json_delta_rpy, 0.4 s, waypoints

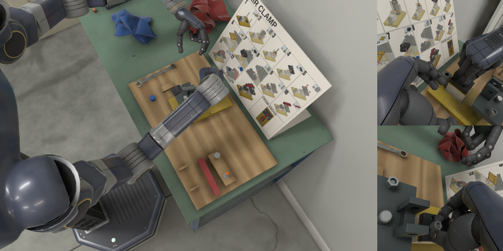R 552 13 104, 6 -3 -100, 45 89 0, 1, tips 14 36 124, 16 59 125, 6 44 72, -10 40 63, -21 39 57. L 565 149 159, -46 -62 -64, -80 60 0, 53, tips 15 -13 125, 24 -81 126, 7 -81 126, -10 -40 66, -21 -39 59. Base. Camera 267 -411 1049, 16 33 -93, 88 -48 -2

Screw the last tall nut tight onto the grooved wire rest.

{"right": {"position": {"x": -0.2, "y": 0.4, "z": 0.5}, "rotation": {"roll": 0.1, "pitch": -0.4, "yaw": -12.0}, "grip": 0.00, "thumb": {"thumb_x": 3.0, "thumb_y": 14.5, "thumb_z": -5.3}, "index": {"index_x": 2.6, "index_y": -15.4, "index_z": -5.8}, "middle": {"middle_x": 0.0, "middle_y": 0.1, "middle_z": -4.9}, "ring": {"ring_x": 0.1, "ring_y": 0.4, "ring_z": -4.8}, "little": {"little_x": 0.9, "little_y": 0.0, "little_z": -2.7}}, "left": {"position": {"x": 0.1, "y": 0.0, "z": 0.0}, "rotation": {"roll": 0.1, "pitch": 0.0, "yaw": 0.0}, "grip": 0.56, "thumb": {"thumb_x": 0.2, "thumb_y": -0.1, "thumb_z": 0.0}, "index": {"index_x": 0.0, "index_y": -0.1, "index_z": 0.0}, "middle": {"middle_x": 0.0, "middle_y": -0.1, "middle_z": 0.0}, "ring": {"ring_x": 0.0, "ring_y": 0.0, "ring_z": -0.3}, "little": {"little_x": 0.2, "little_y": 0.1, "little_z": 0.0}}}
